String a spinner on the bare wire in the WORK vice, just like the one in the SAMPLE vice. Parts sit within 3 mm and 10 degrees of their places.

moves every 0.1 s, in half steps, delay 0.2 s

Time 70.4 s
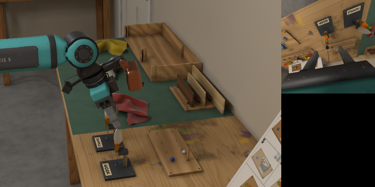C527 R484661530540592506486500599066

R452392494
R458404495
R468426495
R475446495
R484468498
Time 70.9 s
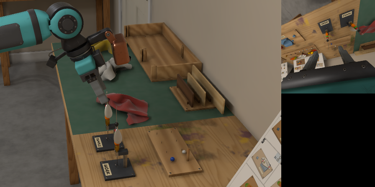C527 R475641528540592506486500599066

hold
R496494501
hold
hold
hold
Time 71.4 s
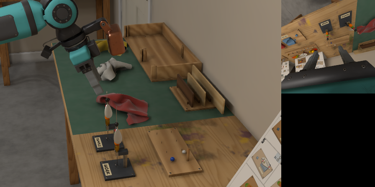C527 R473636528540592506486500599066

hold
hold
hold
hold
hold
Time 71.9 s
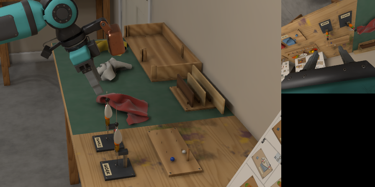C527 R473636528540592506486500599066

done
